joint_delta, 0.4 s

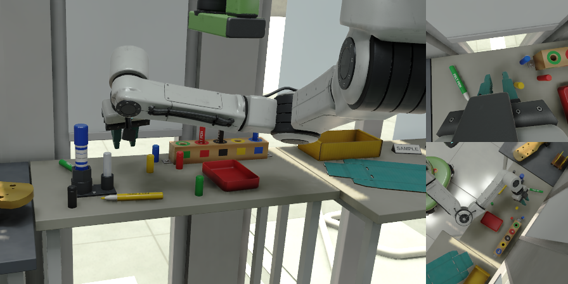R joints 27 65 -87 106 30 -98 76, 932 134 75, 56 -16 -82, -13 -99 10, 25. Torso joints 321. Camera -99 500 420, 83 -48 -30, -48 -87 7

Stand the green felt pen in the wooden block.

R425521562409656578378500
